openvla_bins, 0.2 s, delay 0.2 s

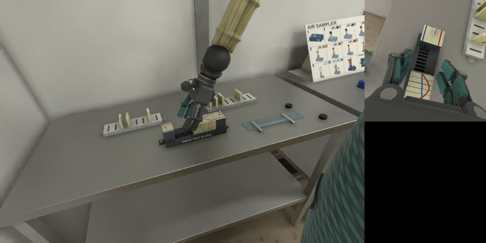R 19 -7 670, -38 82 42, -26 -53 80, 66. Base. Camera 457, -10 -82 -57

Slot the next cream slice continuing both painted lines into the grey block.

128 118 123 128 128 128 151 128 128 128
